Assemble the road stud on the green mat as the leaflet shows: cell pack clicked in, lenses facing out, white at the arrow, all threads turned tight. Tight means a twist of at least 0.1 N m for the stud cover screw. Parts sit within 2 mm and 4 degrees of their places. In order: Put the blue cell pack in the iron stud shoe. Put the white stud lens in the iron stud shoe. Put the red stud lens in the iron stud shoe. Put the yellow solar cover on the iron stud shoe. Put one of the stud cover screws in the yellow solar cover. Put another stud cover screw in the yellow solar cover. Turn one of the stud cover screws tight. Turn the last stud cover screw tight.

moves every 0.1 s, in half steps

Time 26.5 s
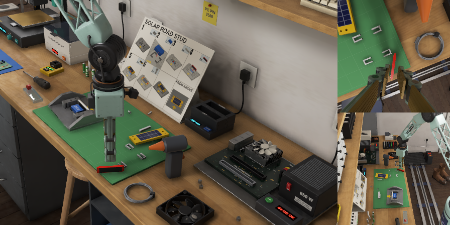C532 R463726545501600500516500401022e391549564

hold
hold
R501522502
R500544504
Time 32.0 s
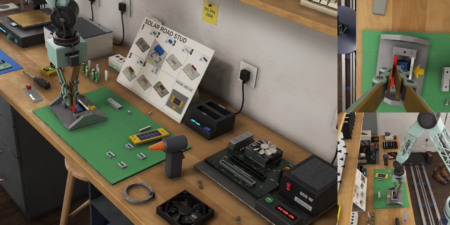C532 R417728628498600506583498556007e375534613

hold
R503504498
R502508499500500500500
R501512502497500499500
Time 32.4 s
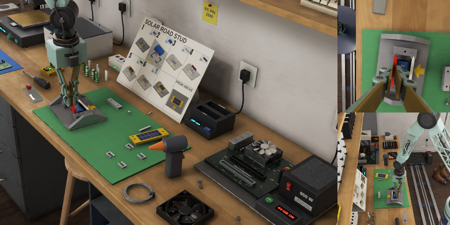C532 R417728627499600506583498556007e375535613

R501514502494500499500
R499512503493500497500
R499512503492500495500
R499510503
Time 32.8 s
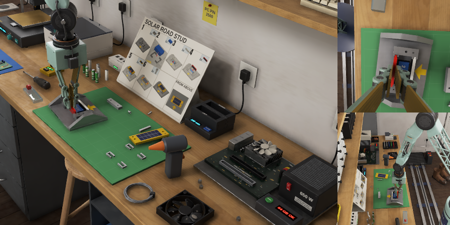C532 R417731628500600502583498556007e377536616

R501510502497500499500
R501512502
R501512502499500503500
R500508500
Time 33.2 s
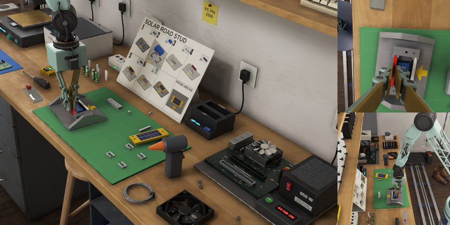C532 R417734628500600501583500556007e379538618

R500504500
hold
hold
R500500500500500500500
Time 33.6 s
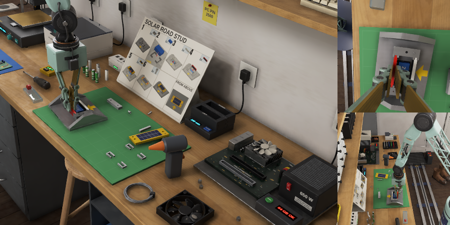C532 R417734628500600500583500556007e379538618

hold
hold
hold
R500500500500500500511
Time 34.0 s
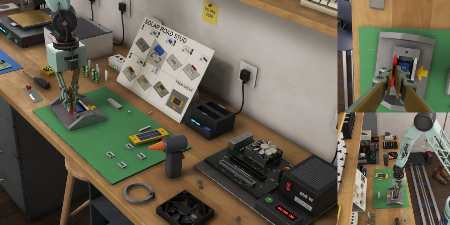C532 R417734628501600501583499556007e379538618

hold
hold
hold
hold
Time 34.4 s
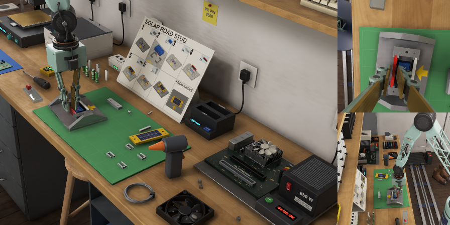C532 R417734628501600501583499556018e379538618

hold
R504494500501502502500
R513474494506512501500
R525454487512524500500
R540450477518538498500
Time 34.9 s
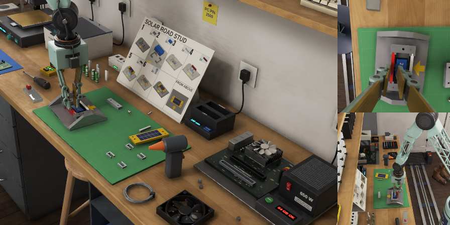C532 R420729627501600504587497549018e376535614

R554462473522548498540
R562478468525554498540
R566486466527554497540
R568492465526552496540
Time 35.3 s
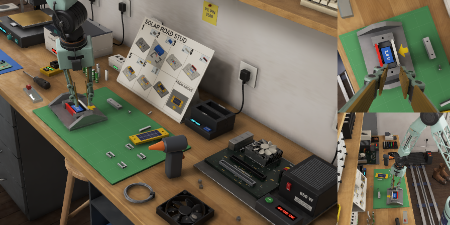C532 R431723621506598519599492514040e376534601

R569496464527550495534
R568496465526550493500
R569496464525550491500
R569494464524548490500
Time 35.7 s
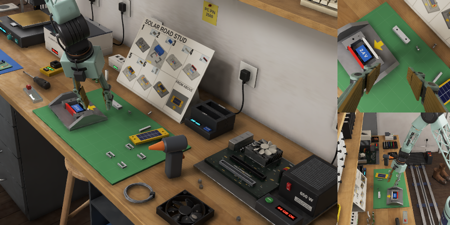C532 R445722614517593532597490477074e380537589

R571494462521548489500
R573494461520548487500
R571496462518546487500
R570498461514544484500
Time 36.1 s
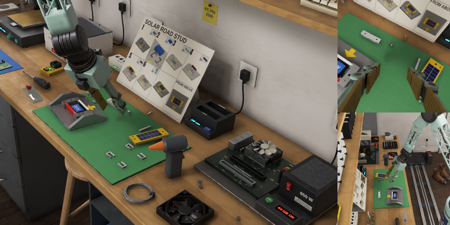C532 R460722606534587536583490445074e384540581

R569500464511542484500
R568508462509542485500
R566516463508542486500
R565522464504540488500
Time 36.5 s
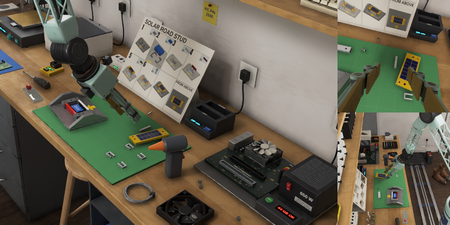C532 R474723599551580530563489423074e389545579

R561528466500538488500
R554528469498534489500
R532520483497522492500
hold
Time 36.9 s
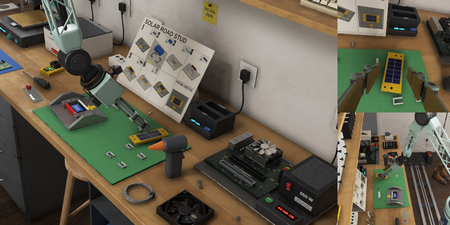C532 R484728593560577519545487411074e396551581

hold
hold
hold
hold
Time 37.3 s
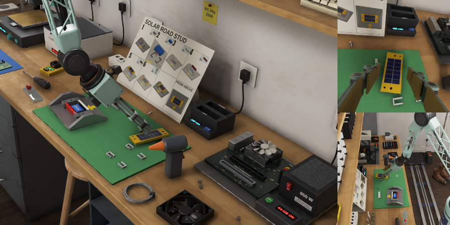C532 R484728593562577518543486411074e396551582

R516520499
R531536500
R537546503501500502500
R529534505
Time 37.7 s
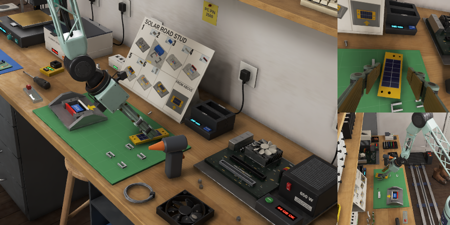C532 R489734593561577518544486411074e401556581

R517520504
hold
R500500500
hold
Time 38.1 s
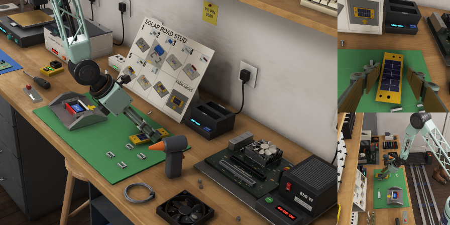C532 R491736594561577518544487411074e404559582

hold
hold
R500500500502500499460
R500500500500500500460
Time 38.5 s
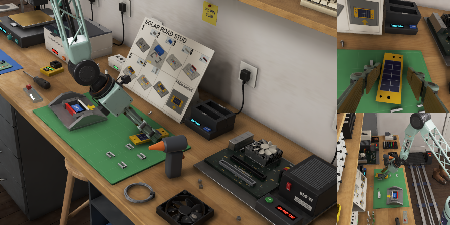C532 R491737594561577518543487411074e404559582

R500500500500500500460
hold
R500500500500500500460
R500500500500500500490
R500500500500500500490
R500500500500500500490
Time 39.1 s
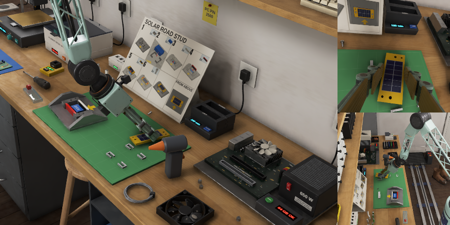C532 R491737594561577518544487411057e404559582

R498494501
R489468505501492497500
R477440512501480494500
R457424522500464493500
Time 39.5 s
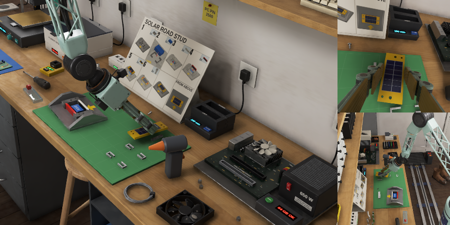C532 R488729595562575523550485415057e400555581

R441428535503454493500
R426444544506448494500
R412466548506444498500
R407484551508440502500
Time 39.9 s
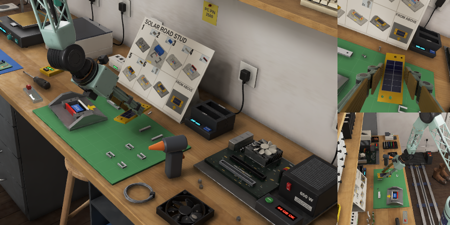C532 R473719604553573543576482437057e390546575

R404490553508440505500
R402492555507438507500
R402492555504434510500
R401494553501430509500
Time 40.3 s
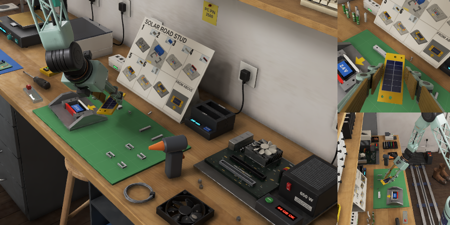C532 R453717615528573562595486474057e388545572

R403494552498430508500
R409498550496432509500
R414506544493432511500
R420514541489432512500
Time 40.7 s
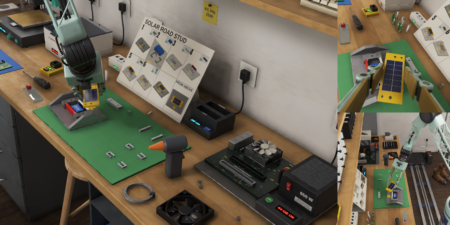C532 R435717625494577564597490520057e389545577

R427524539487432513500
R432532535486436511500
R454546524489454509500
R477556512493478504500
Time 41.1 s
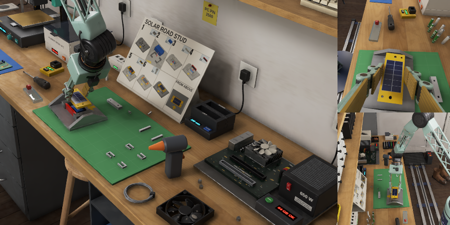C532 R423724631467580550584500555057e396550589

R494542502498494501500
hold
R499500498
hold
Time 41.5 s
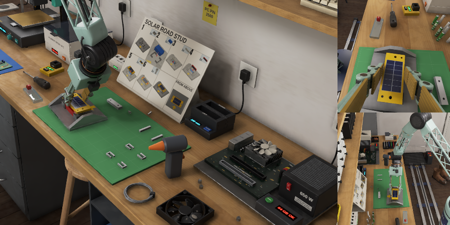C532 R423728631467580550583500556057e400554590

hold
R500500500
R503504501500498500500
R503508501
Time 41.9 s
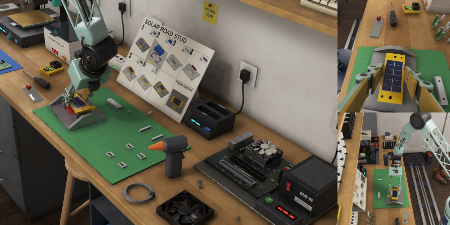C532 R423729631467580549583500556057e400554591

R503508501501498502500
R500508500
R500508500500500500500
R500506500
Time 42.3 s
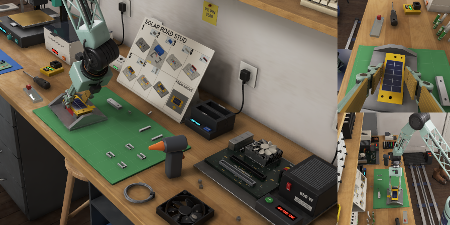C532 R423730631466580549582500557057e402556591

R500506500
hold
hold
R500500500
hold
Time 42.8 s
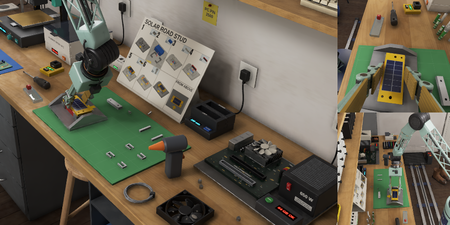C532 R423730631466580549582500557057e402556591

R500500500500500500500
hold
R500500500500500500513
hold
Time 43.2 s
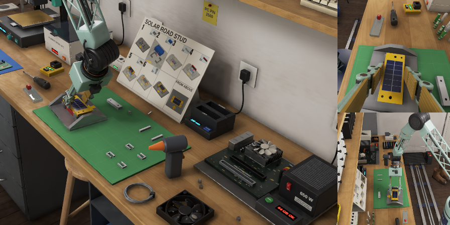C532 R423730631466580549582500557057e402556591

hold
hold
hold
hold
R506494501498502501500
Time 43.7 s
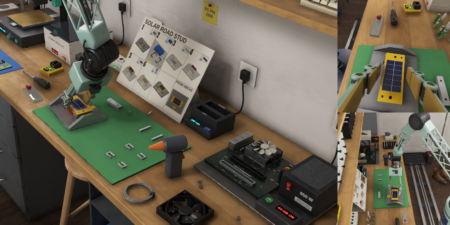C532 R423730631466580549582500557070e402556591

R518478503491504501500
R538464507484510501460
R567468512472522504460
R591484516464532506460
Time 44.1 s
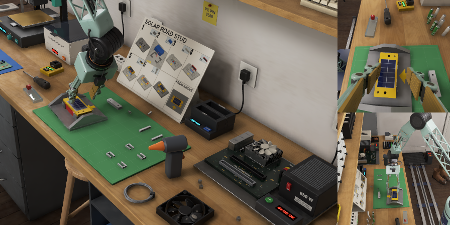C532 R431725632468585543587507549070e398552595

R603494520461538506500
R604498519462540500460
R603498518465544496500
R604498519465546494500
